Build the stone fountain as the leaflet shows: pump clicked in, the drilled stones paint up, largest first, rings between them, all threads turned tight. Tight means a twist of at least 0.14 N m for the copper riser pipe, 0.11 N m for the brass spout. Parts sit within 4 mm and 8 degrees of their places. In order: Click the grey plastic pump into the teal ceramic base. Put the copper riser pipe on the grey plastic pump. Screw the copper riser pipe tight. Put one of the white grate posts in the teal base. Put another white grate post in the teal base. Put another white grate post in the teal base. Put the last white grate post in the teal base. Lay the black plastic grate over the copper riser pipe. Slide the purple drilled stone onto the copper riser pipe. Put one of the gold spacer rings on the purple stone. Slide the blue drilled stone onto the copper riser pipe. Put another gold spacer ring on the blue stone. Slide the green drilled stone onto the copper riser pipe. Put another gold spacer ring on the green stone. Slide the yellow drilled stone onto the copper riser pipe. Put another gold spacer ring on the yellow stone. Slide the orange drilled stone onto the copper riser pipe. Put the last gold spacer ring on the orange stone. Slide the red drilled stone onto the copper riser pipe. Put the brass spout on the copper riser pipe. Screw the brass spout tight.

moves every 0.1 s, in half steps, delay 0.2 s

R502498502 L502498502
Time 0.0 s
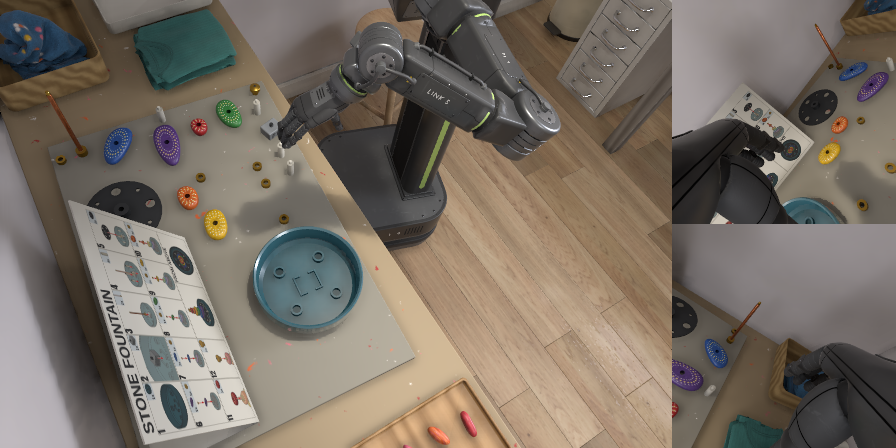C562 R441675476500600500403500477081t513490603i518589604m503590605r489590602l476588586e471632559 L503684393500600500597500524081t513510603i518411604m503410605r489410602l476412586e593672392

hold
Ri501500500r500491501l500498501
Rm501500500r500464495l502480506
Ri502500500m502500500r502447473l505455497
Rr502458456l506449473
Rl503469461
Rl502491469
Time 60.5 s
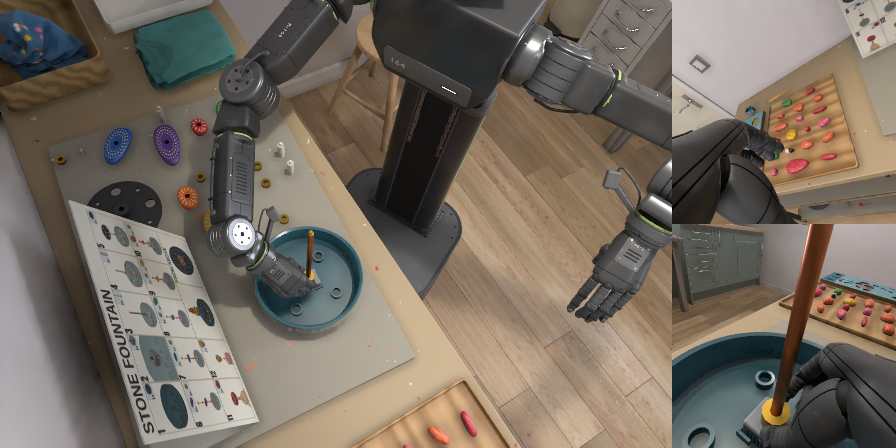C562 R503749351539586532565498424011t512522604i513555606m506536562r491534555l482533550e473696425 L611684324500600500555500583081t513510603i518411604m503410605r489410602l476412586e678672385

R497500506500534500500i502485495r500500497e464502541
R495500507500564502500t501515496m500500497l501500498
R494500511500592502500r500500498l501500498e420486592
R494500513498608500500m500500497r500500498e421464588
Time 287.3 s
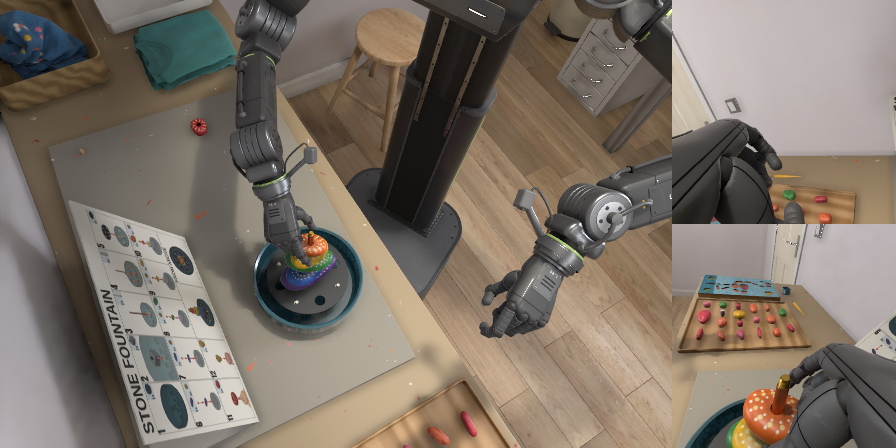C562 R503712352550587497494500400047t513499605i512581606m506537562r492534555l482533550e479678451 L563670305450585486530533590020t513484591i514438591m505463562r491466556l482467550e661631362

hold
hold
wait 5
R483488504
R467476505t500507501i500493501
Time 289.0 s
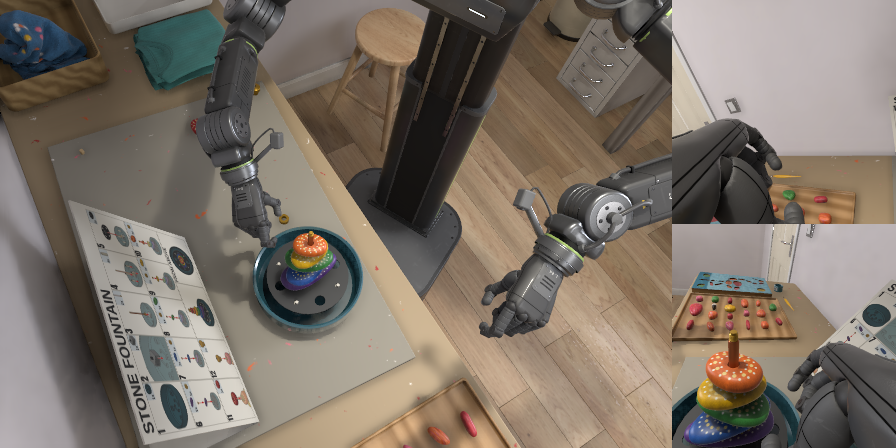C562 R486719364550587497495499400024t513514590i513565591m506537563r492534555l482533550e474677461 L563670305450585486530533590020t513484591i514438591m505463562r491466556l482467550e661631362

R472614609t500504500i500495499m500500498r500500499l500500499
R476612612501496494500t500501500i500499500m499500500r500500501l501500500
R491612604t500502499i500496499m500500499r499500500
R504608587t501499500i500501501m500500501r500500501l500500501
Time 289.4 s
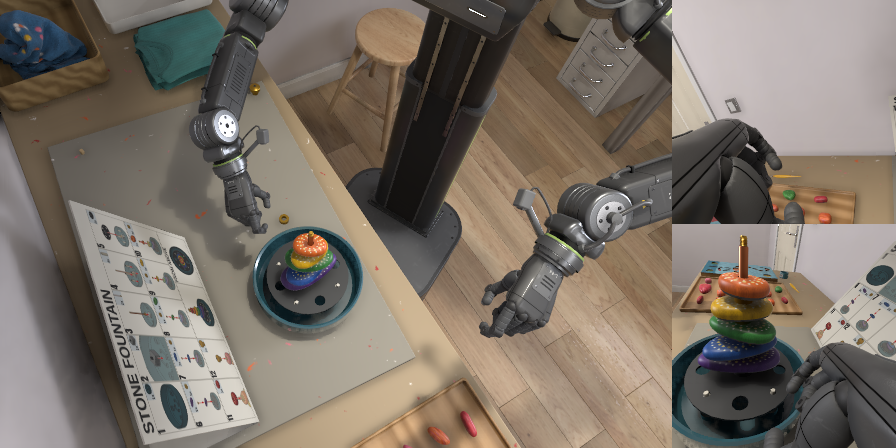C562 R482735379552585498497500400020t513517590i514561591m505537562r492534555l482533550e476680473 L563670305450585486530533590020t513484591i514438591m505463562r491466556l482467550e661631362

R516594561
R521572535
R518544517i500501500
R511522508
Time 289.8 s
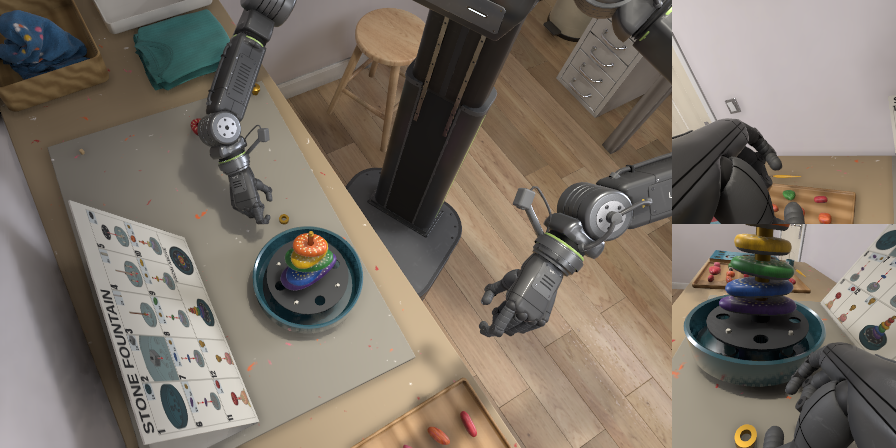C562 R484750390554584499498500400021t514516590i514562592m505537563r492534556l482533550e480684477 L563670305450585486530533590020t513484591i514438591m505463562r491466556l482467550e661631362

hold
hold
R502500502
hold
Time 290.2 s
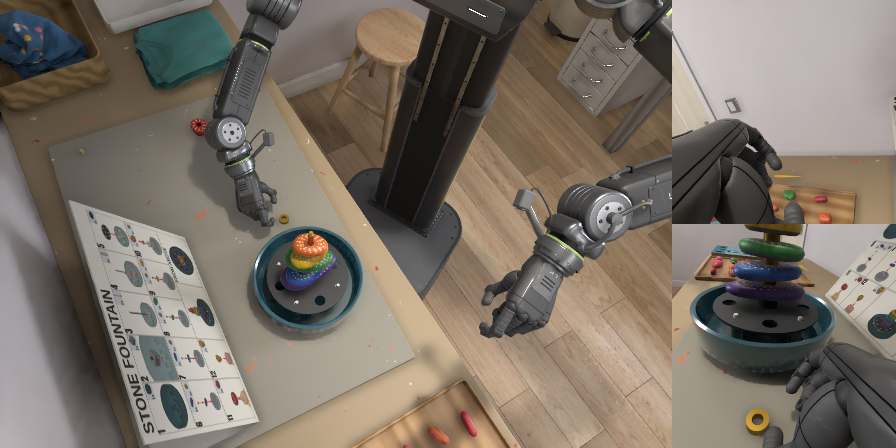C562 R485753390553585499498500400021t514516590i514563592m505537563r492534556l482533550e482685477 L563670305450585486530533590020t513484591i514438591m505463562r491466556l482467550e661631362

hold
hold
hold
R500498500
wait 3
R506508503
R514520502
R522530503
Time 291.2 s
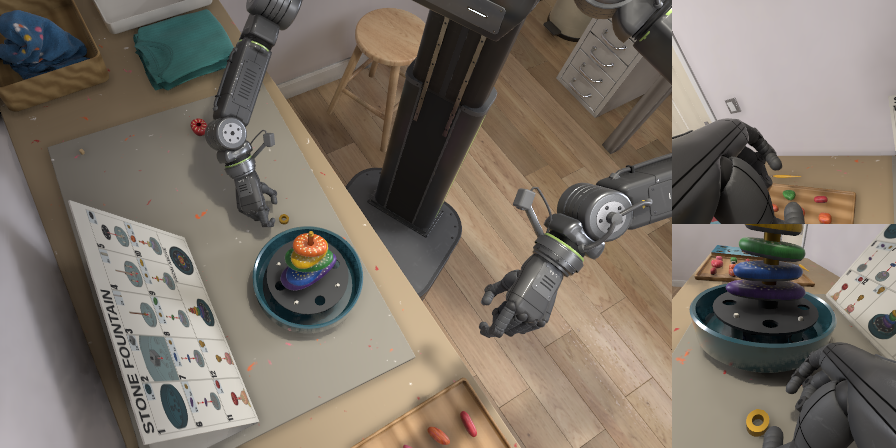C562 R485754390553585499498500400021t514516590i514563592m505537563r492534556l482533550e482685477 L563670305450585486530533590020t513484591i514438591m505463562r491466556l482467550e661631362

R524538503500500502500
R524536501
R522532501500498502500t500503500i500497500
R514522502t500505500i500495500
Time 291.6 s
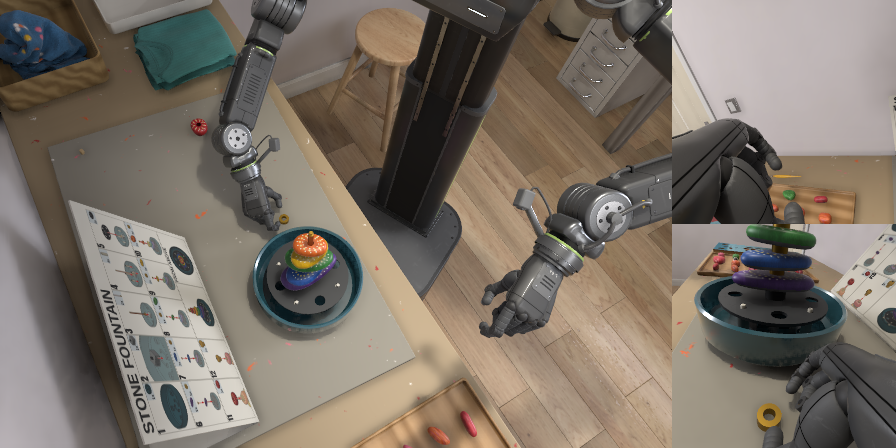C562 R489759390553585499498500400021t514516590i514563592m505537563r492534556l482533550e485686475 L563670305450585486530533590020t513484591i514438591m505463562r491466556l482467550e661631362

R508512501500500500500i500495500
R502504502t500503500i501495500
Rt500502500i501495500
Rt500502500i500495500
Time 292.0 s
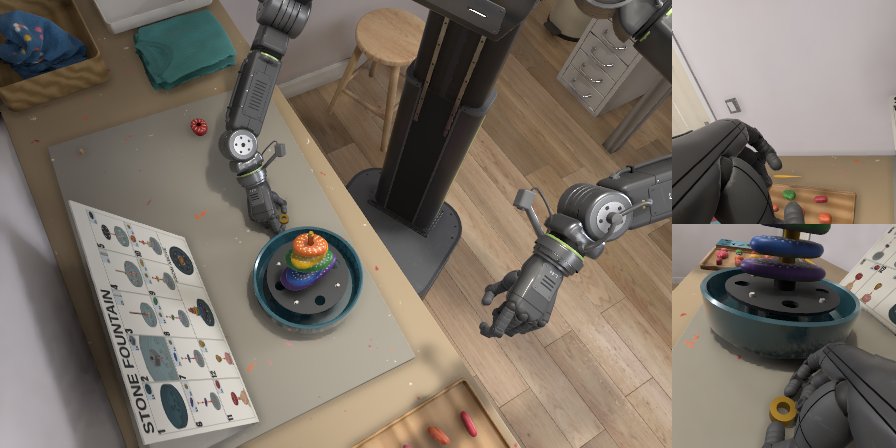C562 R490762390553585499498500400014t514521590i514557592m505537563r492534556l482533550e487687473 L563670305450585486530533590020t513484591i514438591m505463562r491466556l482467550e661631362

Rt500502500i500495500
Rt501503500i501495500
Rt500500499i500499499
Rt500503499i500497498m500500499r500500499l500500499
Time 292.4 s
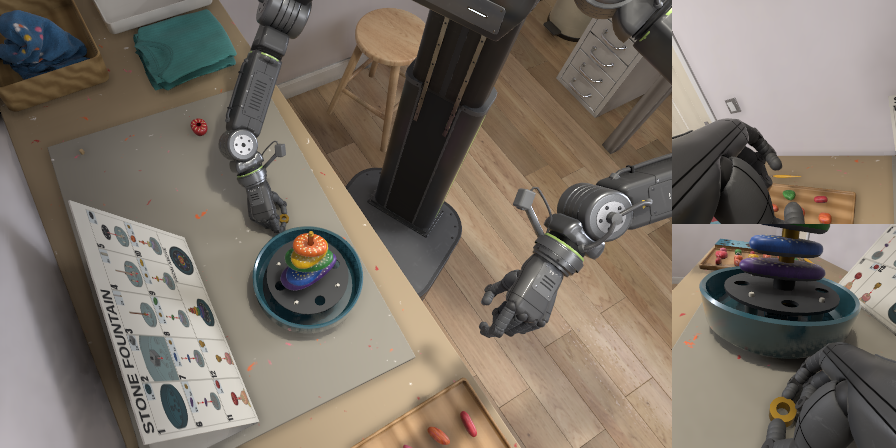C562 R490762390553585499498500400010t514522591i515552592m505537563r492534556l482533550e487687473 L563670305450585486530533590020t513484591i514438591m505463562r491466556l482467550e661631362

Rt500506498i501495497m500500497r500500497l501500498
Ri501494497
Rt501507498i502492497m500500497l501500498
R500496502i501492497m500500497r500500498l501500498
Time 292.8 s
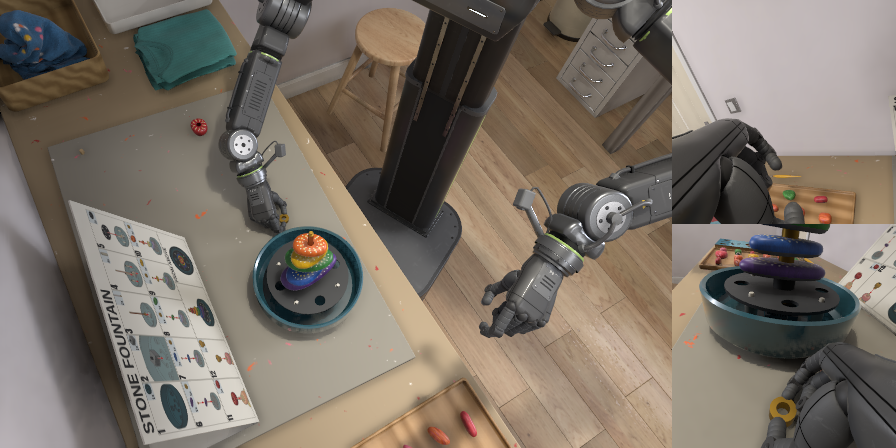C562 R490762390553585499498500400009t514523590i515552592m505537560r492534553l483533549e487687473 L563670305450585486530533590020t513484591i514438591m505463562r491466556l482467550e661631362

R500482502r500500498
R500464500t500507497m500500497r500500498l500500498
R499446496
R499430490m500500497r500500498l500500498
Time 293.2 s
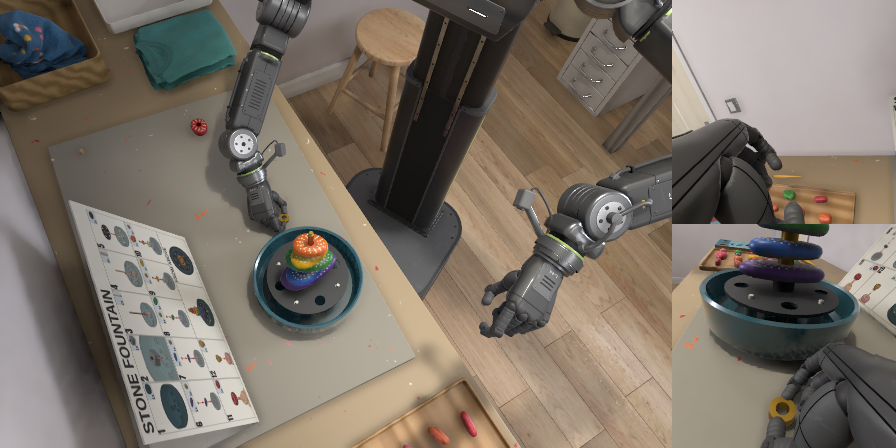C562 R490759390553585499498500400008t515524591i515552592m505537556r492534551l483533546e486687475 L563670305450585486530533590020t513484591i514438591m505463562r491466556l482467550e661631362

R499416480
R499404467m500500498r500500498l500501498e463476505
R497386451
R497372437
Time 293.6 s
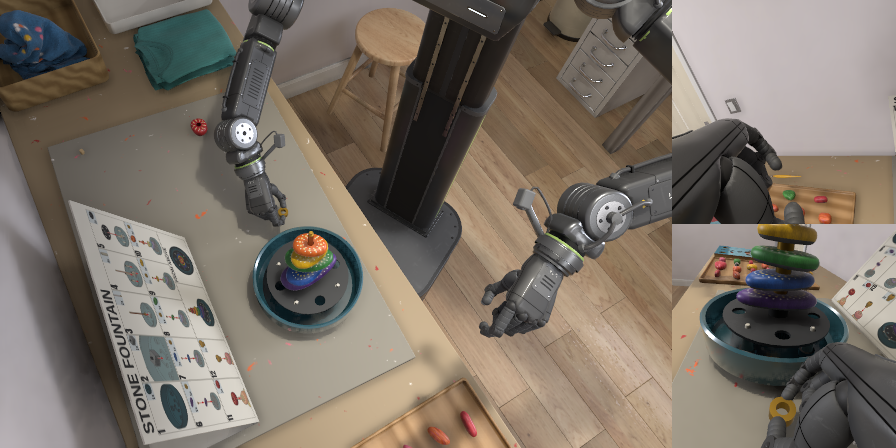C562 R490748387552585499498500400008t514524591i515552592m505537554r492534549l482533544e481684478 L563670305450585486530533590020t513484591i514438591m505463562r491466556l482467550e661631362

R501362425m500501499r499501499l500501499
R503358420
R514358415
R524362415
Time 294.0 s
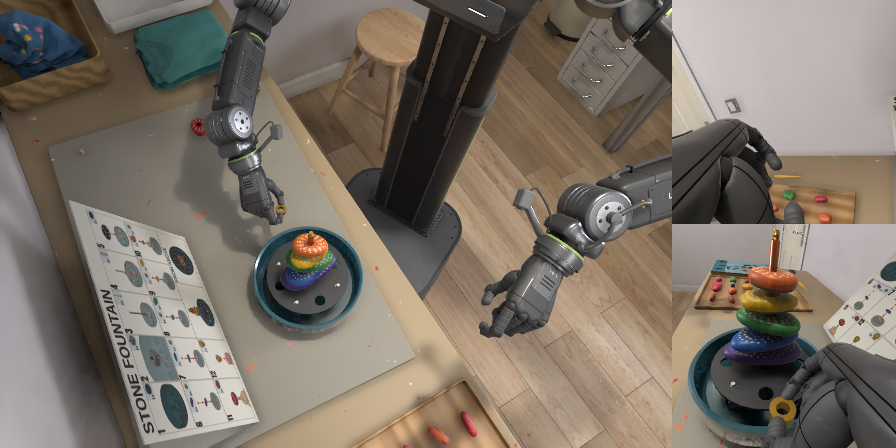C562 R490727376553585499498500400009t514524591i515552592m505537553r491534548l482535543e475680472 L563670305450585486530533590020t513484591i514438591m505463562r491466556l482467550e661631362

R540372415r500501499
R553384415
R561404424
R562424436498502500500
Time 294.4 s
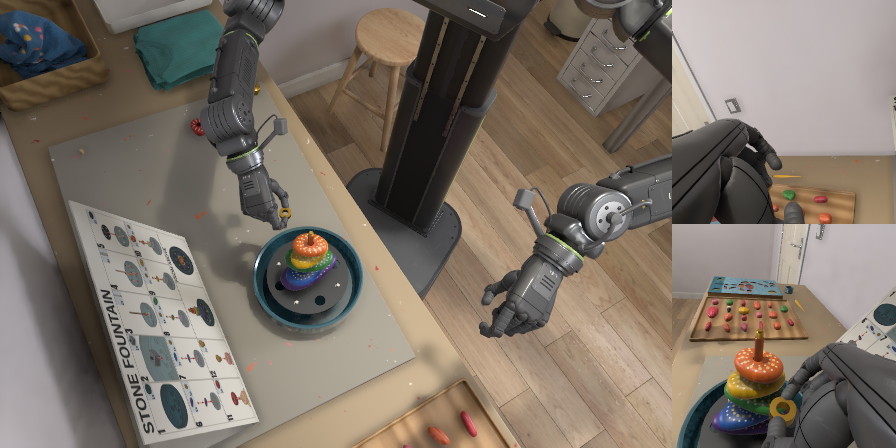C562 R495706362553585499498500400009t514524591i515552592m505538553r491535547l482535543e473676460 L563670305450585486530533590020t513484591i514438591m505463562r491466556l482467550e661631362

R551458457
R536488473498500500500
hold
R508506497
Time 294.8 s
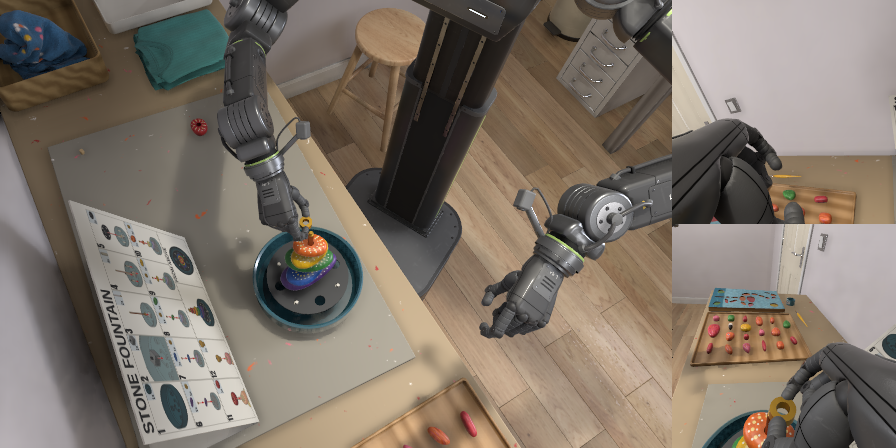C562 R504698352553585499498500400009t514524591i515552592m505538553r491535547l482535543e475674450 L563670305450585486530533590020t513484591i514438591m505463562r491466556l482467550e661631362

hold
hold
hold
hold
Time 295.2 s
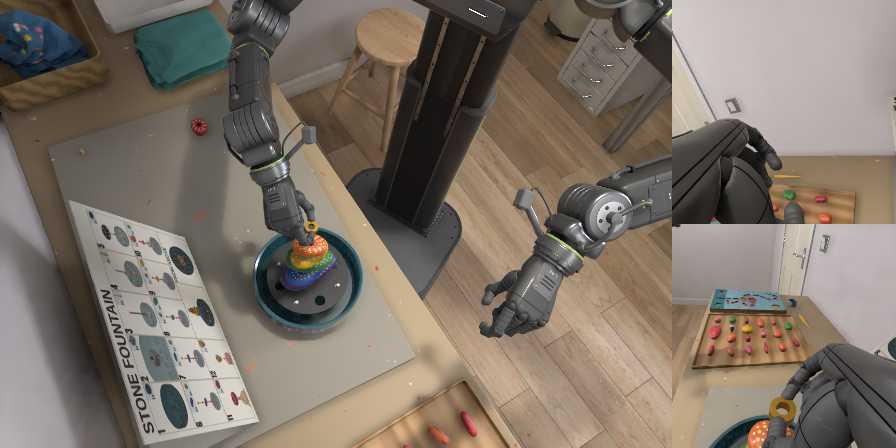C562 R505699352553585499498500400009t514524591i515552592m505538553r491535547l482535543e476675449 L563670305450585486530533590020t513484591i514438591m505463562r491466556l482467550e661631362

hold
hold
R497498504
hold
hold
R499498504
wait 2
R500506502
R500512502
R500520502
R500526502
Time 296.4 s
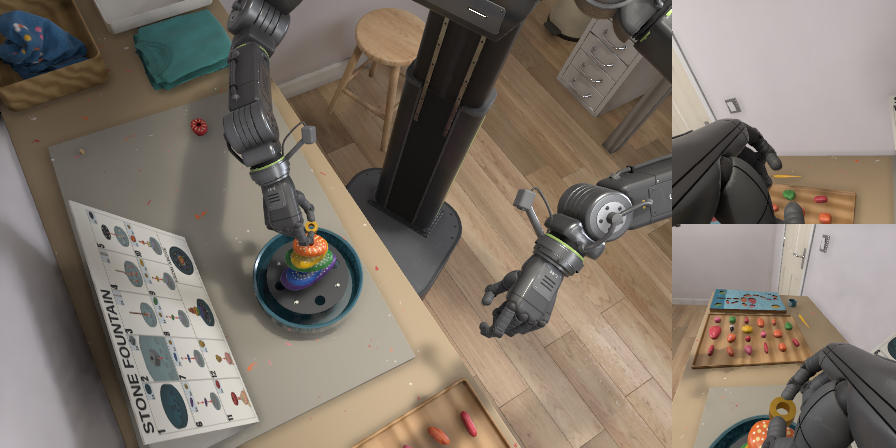C562 R505699352553585499498500400009t514524591i515552592m505538553r491535547l482535543e476675449 L563670305450585486530533590020t513484591i514438591m505463562r491466556l482467550e661631362

R500534502
R499542504
R497548504
R499546504500498500500t500505498i501494497r500501500
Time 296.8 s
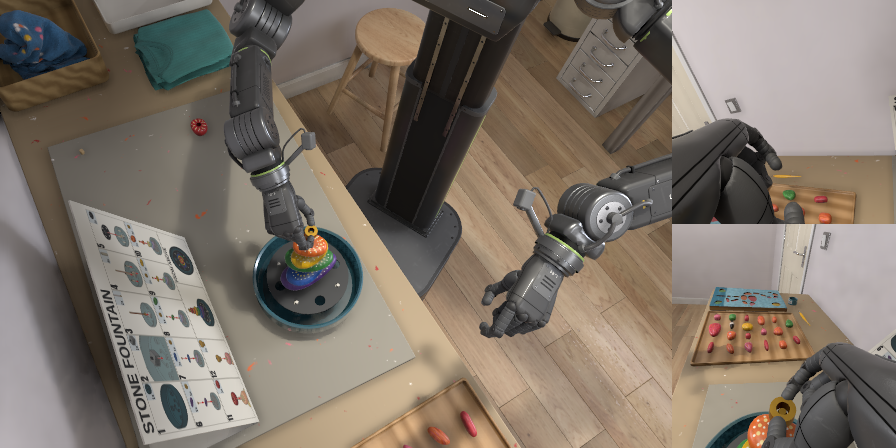C562 R505704351553585499498500400009t514524591i515552592m505538553r491535547l482535543e478676450 L563670305450585486530533590020t513484591i514438591m505463562r491466556l482467550e661631362

R499534504500500500500t500502499i500498499r500501500
Rt500499500i500501500r500499500
R500506502500502500500t500498500i500501500r500499500
R498498502t500497500i500502500
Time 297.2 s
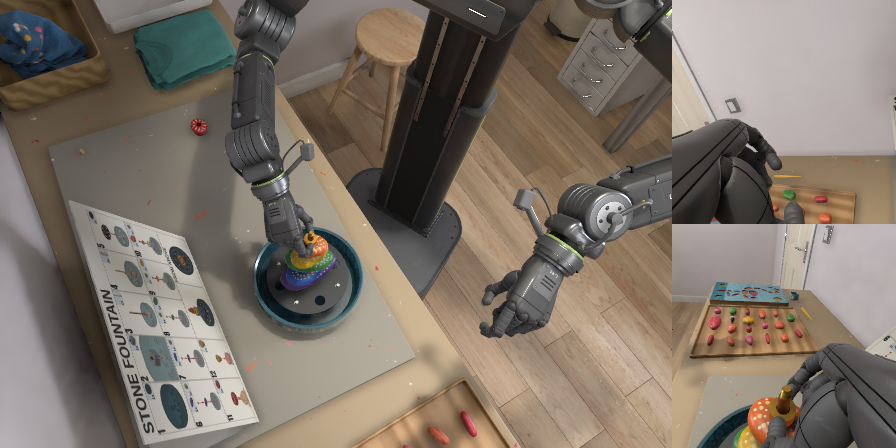C562 R505711352553585499498500400009t514524591i515553593m505538553r492536547l482535543e479678450 L563670305450585486530533590020t513484591i514438591m505463562r491466556l482467550e661631362

R493490503t500497500i500502500
R490482503t499495500i499507499m500500502r500500501l500500501
R485476504t499495500i499508499m500499505r500498502l501498502
R485474504i499506499m500498506r500499505l500499504
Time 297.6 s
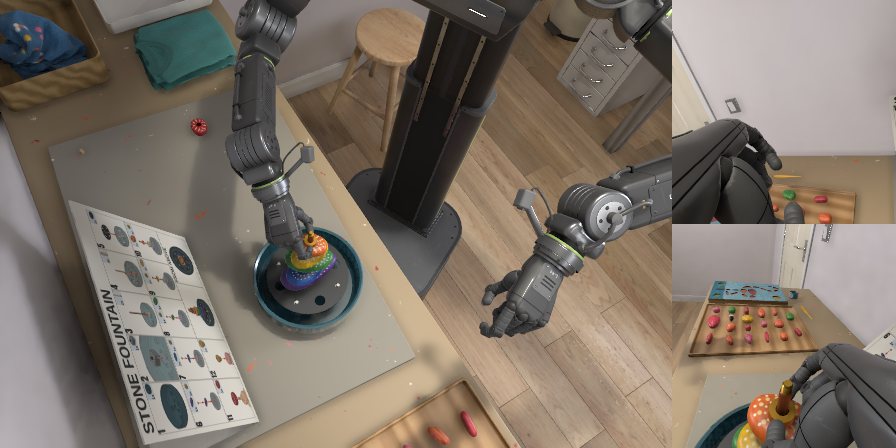C562 R504710352553585499498500400014t514520591i514556593m505538553r492535547l482535543e479677450 L563670305450585486530533590020t513484591i514438591m505463562r491466556l482467550e661631362

R489480505t500499500m500499506r500500503l500499503
R493488503m500500505r500500502
Rr500501503l500500501
Rl500500501
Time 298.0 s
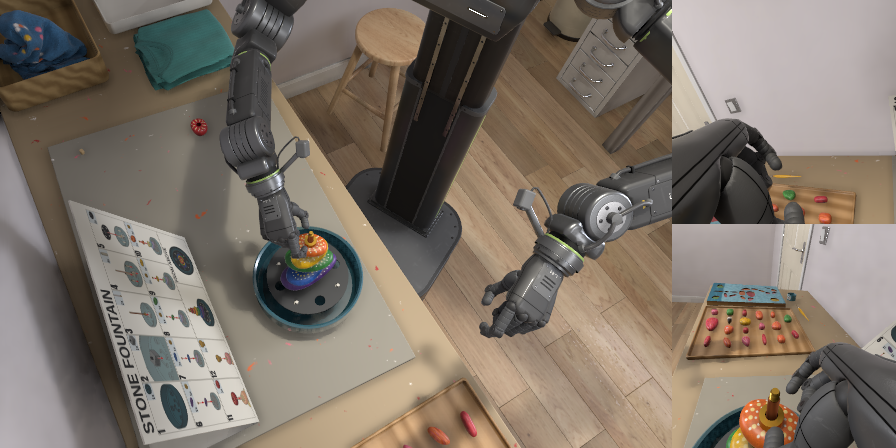C562 R502707352553585499498500400021t513516591i514563592m505536560r492534551l482533547e478676450 L563670305450585486530533590020t513484591i514438591m505463562r491466556l482467550e661631362

Rl500500501
Rr500500502l500500501
Rl501500501
Rt501499503i500502504
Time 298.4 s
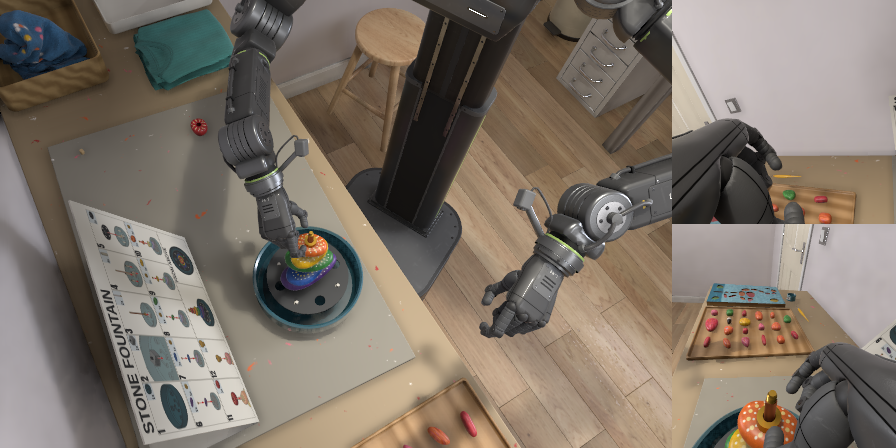C562 R502707352553585499498500400021t513516591i513563592m505536562r492534555l482533548e478676450 L563670305450585486530533590020t513484591i514438591m505463562r491466556l482467550e661631362

Rt501492510i499511511l500500501
Rt502481513i499520512l500500501
Rt500477509i500522507
Rr500499500
Rt498492499l500500501
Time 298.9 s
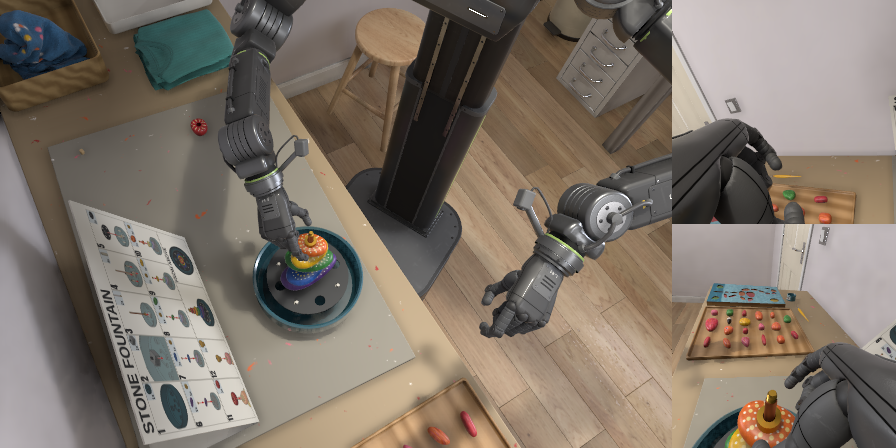C562 R502707352553585499498500400054t515495605i512587604m505536562r492534555l482533549e478676450 L563670305450585486530533590020t513484591i514438591m505463562r491466556l482467550e661631362

Rt498496499
hold
hold
hold
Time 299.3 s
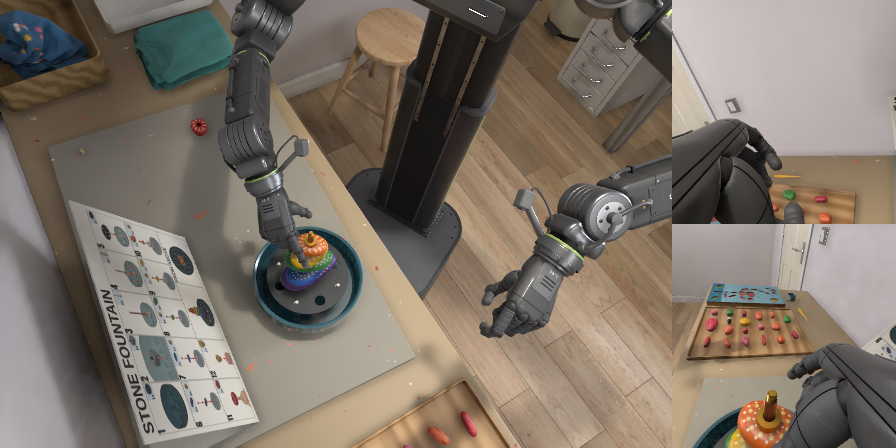C562 R502707352553585499498500400061t512489603i513589604m505536562r492533555l482533550e478676450 L563670305450585486530533590020t513484591i514438591m505463562r491466556l482467550e661631362

hold
R481486505500498500500
R462478511500494502500t501503501i500493502
R437480533499480504500t500508501i499487501
R419490561499464506500t500511501i500485501
R409510596497446508500t500513501i500495500
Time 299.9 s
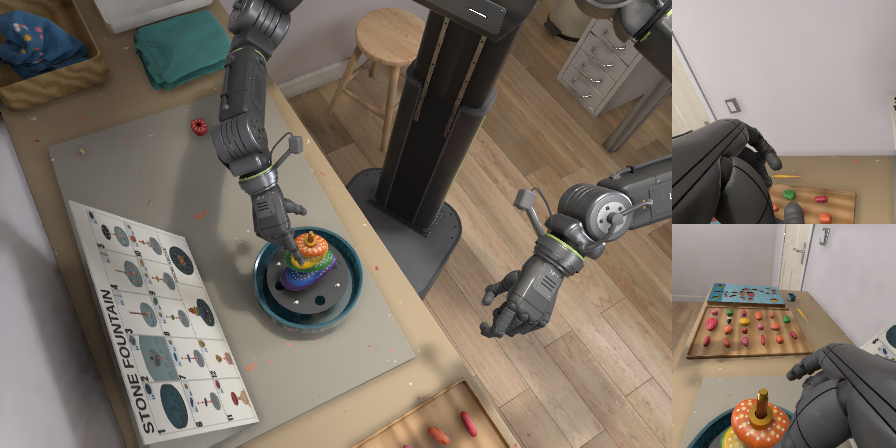C562 R496704354552586502504500400050t513495604i512578606m505536562r492533555l482533550e475674451 L563670305450585486530533590020t513484591i514438591m505463562r491466556l482467550e661631362

R410526619497434510500t500505500i500497500e441460546
R412538635494424511500t500505500i500498500e430444549
R413544641494420513500t500501500i500498500e427432546
R415548643492416513500t500507500i500494500m500500499r500500499l501500499e434428539
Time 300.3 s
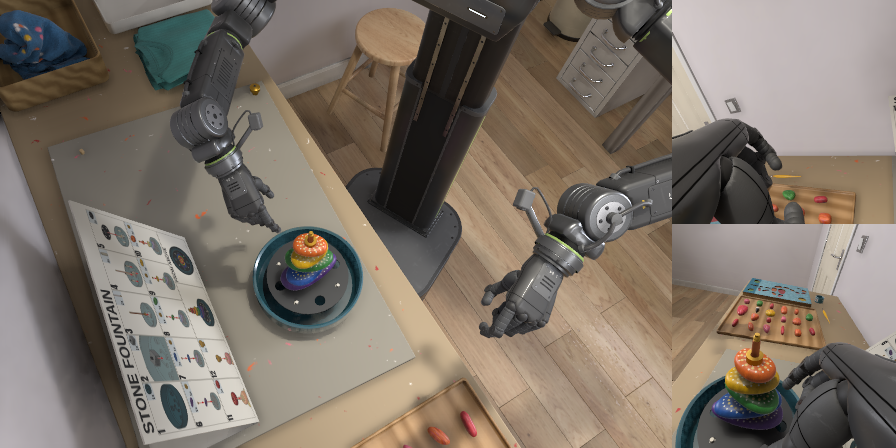C562 R482709373543589517538499408039t513504605i513573605m505536562r492533555l482533550e466669458 L563670305450585486530533590020t513484591i514438591m505463562r491466556l482467550e661631362

R417550644490414515500t500499500i500499500m500500501r500501500l501500500e443430532
R419552642488412514500t500504500i500495500m499500500e454432524
R421554640486412512500t500499500i500503500m500500501r500500501e463438519
R424558637484412510500e470446512
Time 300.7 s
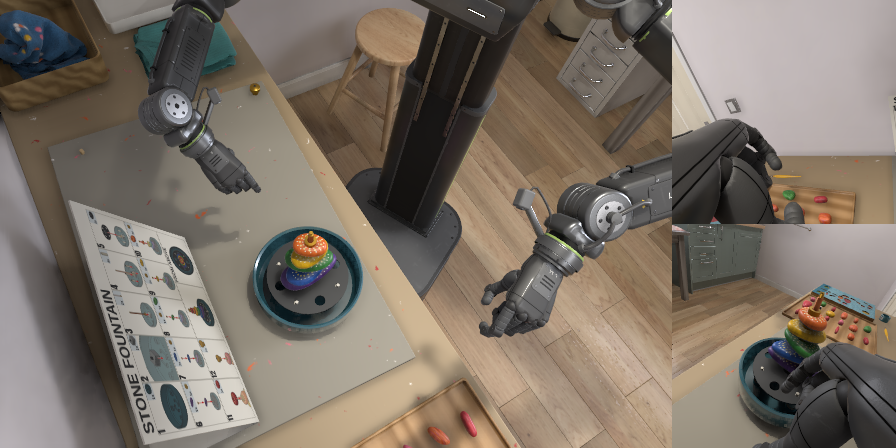C562 R468717395524593527576499435034t513507605i513569605m505536562r492534555l483533550e456658464 L563670305450585486530533590020t513484591i514438591m505463562r491466556l482467550e661631362

R426562637483410508500i500503500e475452507
R428568637483410506500e482460501
R426570639483410506500e486466500
R425572641483410504500e488472496
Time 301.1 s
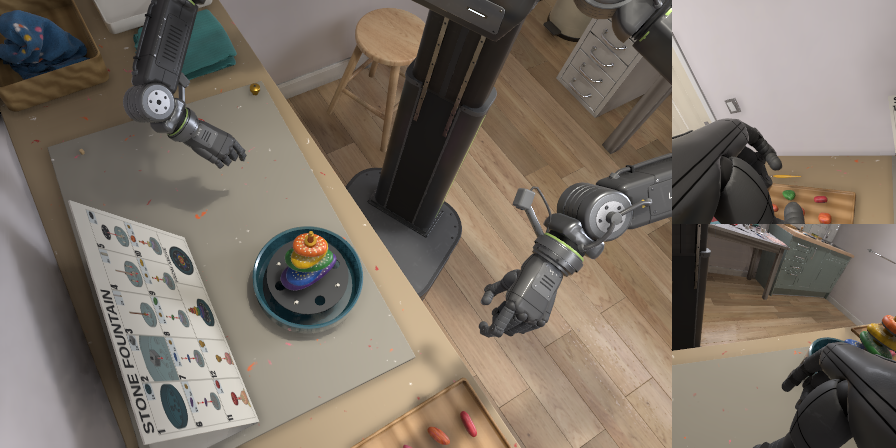C562 R457726414509596526596499472036t513506605i513572605m505536563r492534556l483533550e452650467 L562670305450585486530533590020t513484591i514438591m505463562r491466556l482467550e661631362

R423572643484412502500e491478493
R423570643486414500500e495488493
R426566635488422498500e500502498
R440560609492436499500
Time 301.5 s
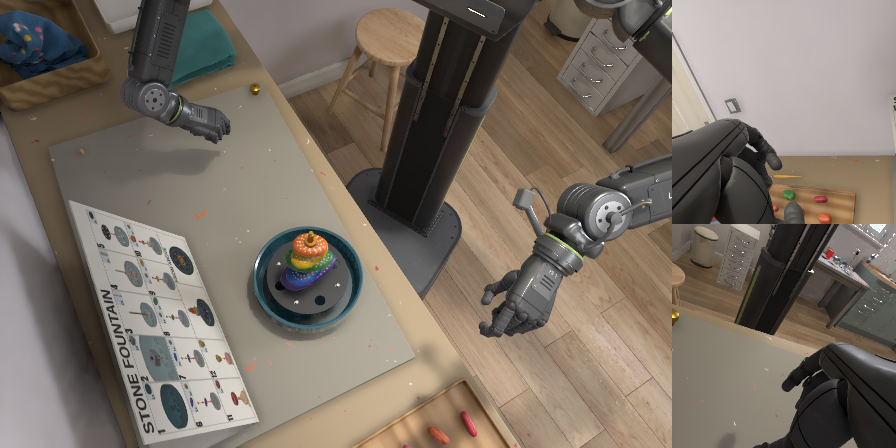C562 R444740438496599516597499525036t513506605i513572605m505536563r492534556l483533550e450646467 L562670305450585486530533590020t513484591i514438591m505463562r491466556l482467550e661631362

R456552579496452499500
R475536547498470500500
hold
hold
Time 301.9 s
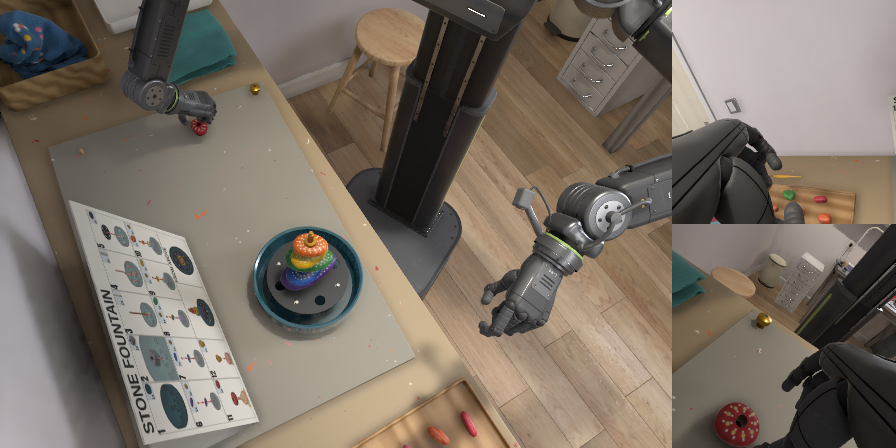C562 R437747450494599512588499548036t513506605i513572605m505536563r492534556l483533550e451649467 L562670306450586485530533590020t513484591i514438591m505463562r491466556l482467550e661631362

hold
hold
hold
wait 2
R502500500
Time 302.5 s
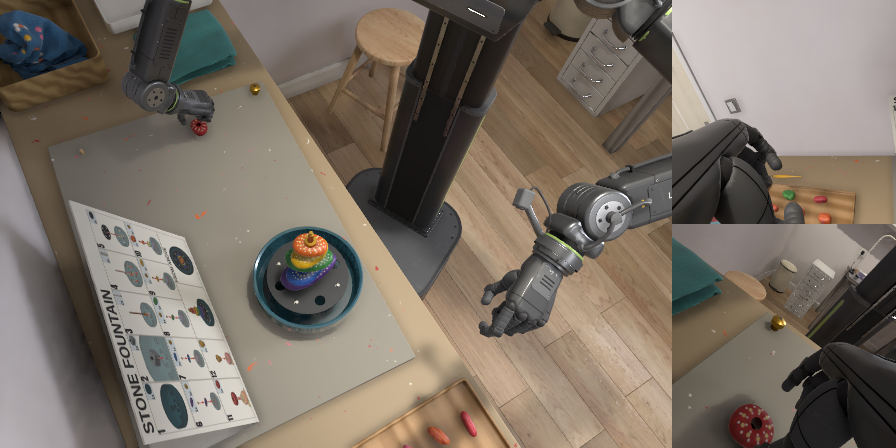C562 R436748450493599512587500550036t513506605i513572605m505536563r492534556l483533550e452649467 L562670305450585486530533590020t513484591i514438591m505463562r491466556l482467550e661631362

hold
hold
R502498500
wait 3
R504500501
R509502493500502502500
R521506481500506502500
R538510463500510502500e509516491
R557514443499514504500e514526490
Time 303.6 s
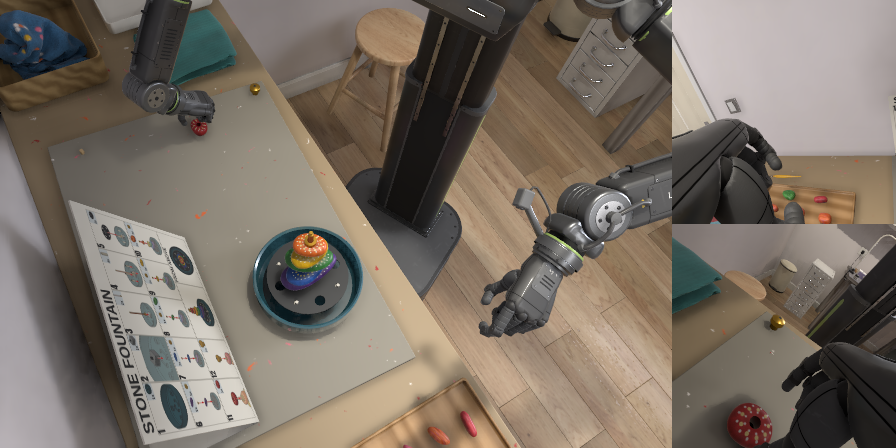C562 R438748449493599512587500549036t513506605i513572605m505536563r492534556l483533550e452650466 L562670306450585486530533590020t513484591i514438591m505463562r491466556l482467550e661631362

R576516424499520504500e520534489
R592514404497528506500e522538487
R607508390497534506500e528544488
R615500377495542507500e532548488
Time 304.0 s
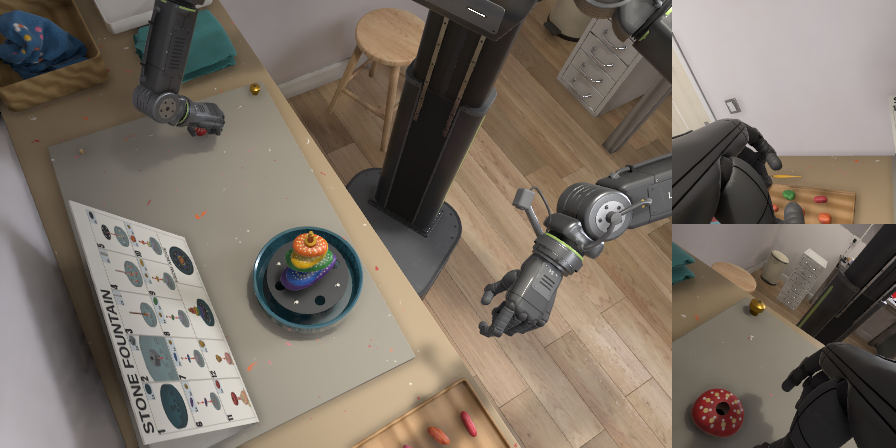C562 R448751438492599513592502540036t513506605i513572605m505536563r492534556l483533550e454654465 L562670305450586486530533590020t513484591i514438591m505463562r491466556l482467550e661631362

R620488368493552507500e536554491
R617474359491564507500e541558496
R609458358491574505500e544562500
R593442360492586501500e550564505
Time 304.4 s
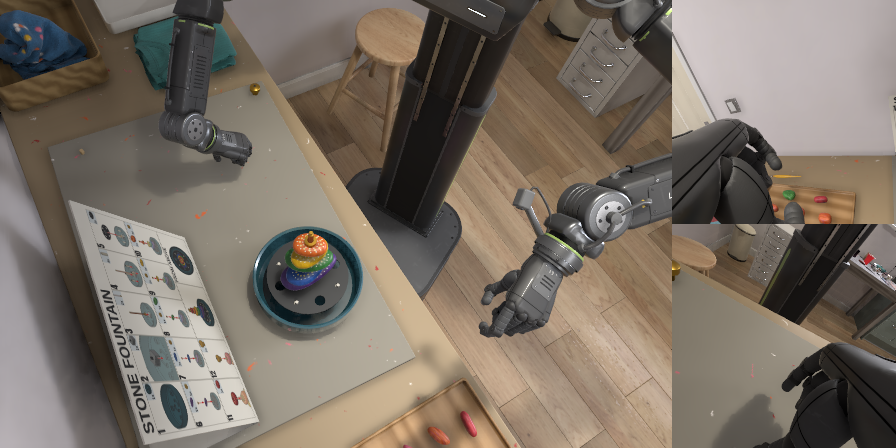C562 R464751420491599513598506520036t513506605i513572605m505536563r492534556l483533550e460662463 L563670305450586486530533590020t513484591i514438591m505463562r491466556l482467550e661631362

R572428367492598497500e553564512
R544418379493610493500e556562518
R511412396494618487500e559560525
R477412420496626483500e560558531
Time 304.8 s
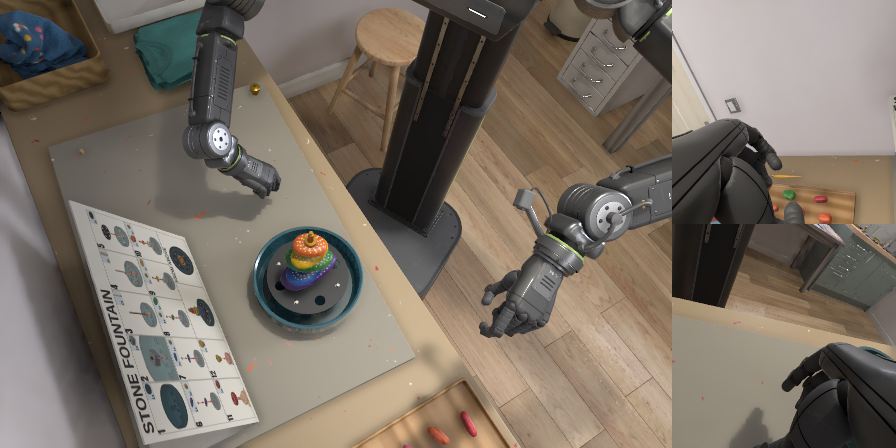C562 R479742397496599513596507473036t513506605i513572605m505536563r492534556l483533550e467672464 L563670305450585486530533590020t513484591i514438591m505463562r491466556l482467550e661631362

R445416446499630478500e562556535
R419422472500632474500e561552539
R399434500500630470500e559546541
R387446526500624470500e557540542
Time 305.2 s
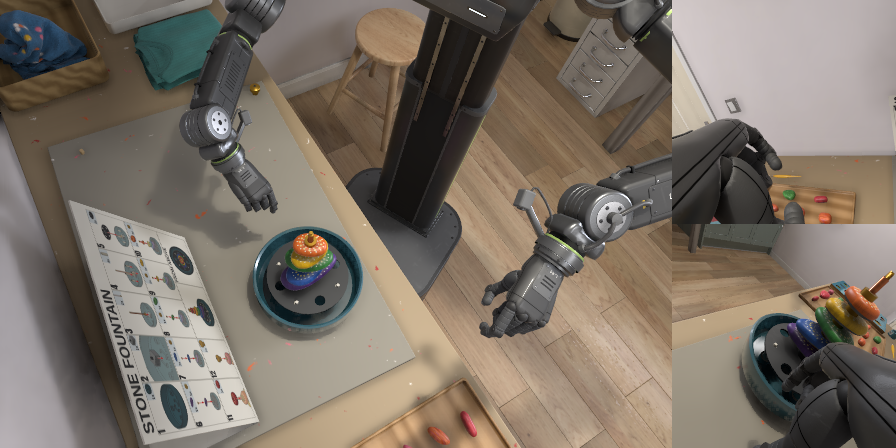C562 R476728384513599509558500418036t513506605i513572605m505536563r492534556l483533550e477681469 L563670305450585486530533590020t513484591i514438591m505463562r491466556l482467550e661631362

R384458546500618470500e555534542
R388468561502608474500e549528537
R397478568501594476500e544522535
R413484568501578480500e536518529
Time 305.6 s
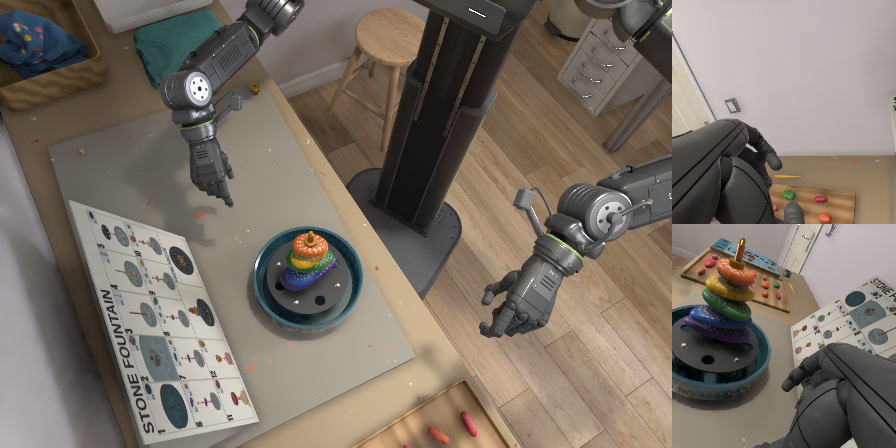C562 R458719387532594492486496401036t513506605i513572605m505536563r492534556l483533550e485687476 L563670305450585486530533590020t513484591i514438591m505463562r491466556l482467550e661631362

R430490563500562486500e529512522
R451494548501544490500
R471496530501526494500
hold
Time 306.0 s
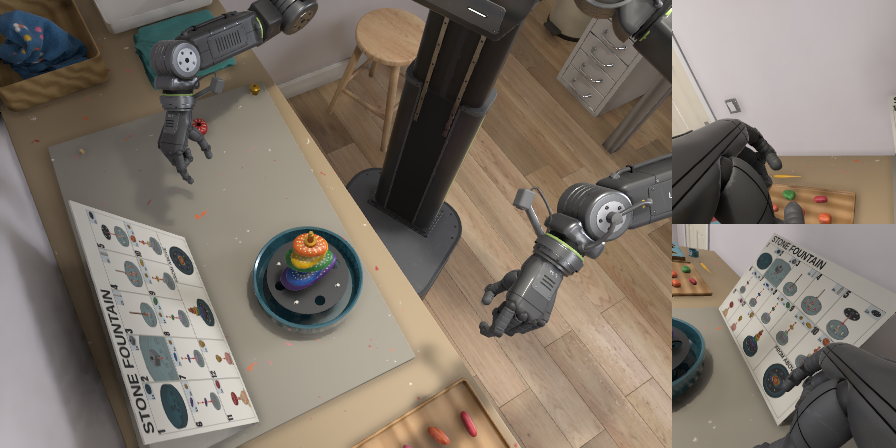C562 R445716397536591479450499414036t513506605i513572605m505536563r492534556l483533550e491689480 L563670305450585486530533590020t513484591i514438591m505463562r491466556l482467550e661631362

hold
hold
hold
R497508518500504502500e499498522
